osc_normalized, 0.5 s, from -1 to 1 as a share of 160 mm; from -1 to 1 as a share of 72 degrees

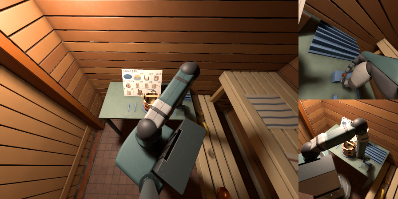R 44 -485 849, 0 0 -100, -6 -100 0, 11, tips 16 28 124, 16 65 125, 6 44 73. Base. Head -55 56. Camera -20 114 1746, 32 -46 -83, -82 -57 0

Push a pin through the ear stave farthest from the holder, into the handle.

[-0.001, -0.004, -0.026, 0.000, 0.000, 0.000, 0.89, -0.002, 0.019, 0.005, -0.003, -0.020, 0.005, -0.002, -0.001, 0.006, 0.000, 0.000, 0.000, 0.000, 0.000]
